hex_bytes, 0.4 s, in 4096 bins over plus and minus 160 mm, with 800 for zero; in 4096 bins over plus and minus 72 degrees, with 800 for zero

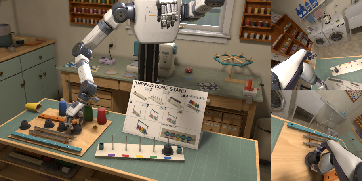R -315 793 1302, 0 100 0, -76 0 -65, 32, tips 15 21 125, 24 68 126, 6 68 125, -10 40 63, -21 39 57. L 120 206 1220, 0 100 0, -17 0 99, 96, tips 15 12 123, 21 -106 124, 4 -106 125, -13 -107 122, -28 -104 102. Base. Camera 840, 1 40 92, 100 -2 0

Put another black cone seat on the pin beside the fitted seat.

AB66AB5FD7FF8016EAD3E8038127FD7FE7F37FB8007F37FB8027FE7D58008017DD800800800800800800000800800800800800800800800800800800800800800800800800800
